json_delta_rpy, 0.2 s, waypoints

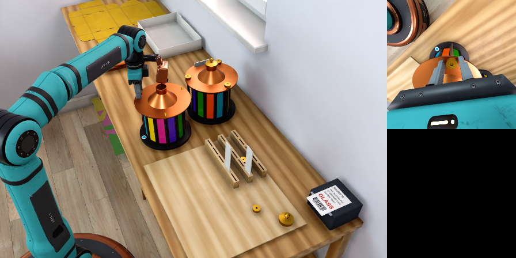R 544 290 184, 0 0 -100, 54 84 0, 34. Camera 84 -806 1072, 39 62 -68, 83 -56 -3

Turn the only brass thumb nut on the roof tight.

{"arm": {"position": {"x": 0.1, "y": -0.1, "z": -0.3}, "rotation": {"roll": -0.1, "pitch": 0.2, "yaw": 5.6}}}
